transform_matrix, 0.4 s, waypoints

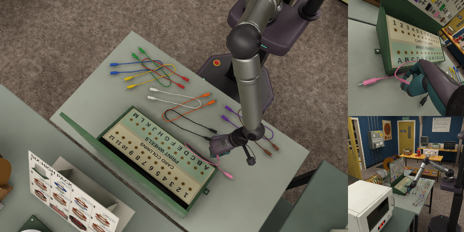R 582 189 866, 5 4 -100, 73 -69 0, 0, tips 15 36 124, 17 58 125, 6 45 63, -10 41 57, -21 41 51. Base. Camera 908 222 2192, -25 -20 -95, -61 80 -1
matrix: 0.687 0.725 0.046 0.582 0.724 -0.688 0.043 0.189 0.063 0.004 -0.998 0.866; gripper: 0.000; thumb: 0.015 0.036 0.124; index: 0.017 0.058 0.125; middle: 0.006 0.045 0.063; ring: -0.010 0.041 0.057; little: -0.021 0.041 0.051
base: 0.000 0.000 0.000

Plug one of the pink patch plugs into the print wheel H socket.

matrix: 0.671 0.741 0.040 0.585 0.739 -0.672 0.045 0.190 0.060 0.000 -0.998 0.995; thumb: 0.019 0.053 0.118; index: 0.019 0.041 0.119; ring: -0.010 0.043 0.055; little: -0.021 0.042 0.051
